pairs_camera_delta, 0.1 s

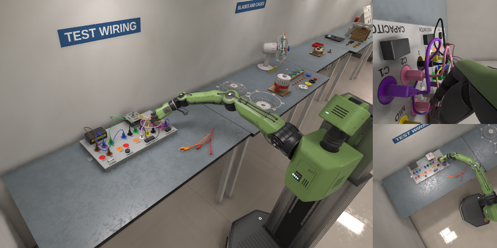R -201 -29 1482, -73 27 62, -48 44 -76, 0, tips 9 41 122, 16 54 124, 7 45 63, -10 43 56. Base. Camera 957, 9 -79 -61

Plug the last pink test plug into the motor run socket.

position x=+0 y=+1 z=+1 rotation rx=-0.5 ry=-0.3 rz=-0.5 thumb thumb_x=+8 thumb_y=+17 thumb_z=-7 index index_x=+4 index_y=-19 index_z=-9 middle middle_x=+0 middle_y=+0 middle_z=+1 ring ring_x=+0 ring_y=-1 ring_z=+1 | base forward=+0 left=+0 turn_left=+0.0
